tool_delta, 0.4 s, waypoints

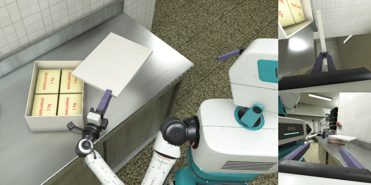R 485 897 820, -92 7 -40, -39 14 91, 128. L -46 960 683, 29 -2 96, -5 -100 -1, 16. Camera 2042, 7 81 59, 100 -9 0

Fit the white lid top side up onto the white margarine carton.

R500500500 L604494393495554499496
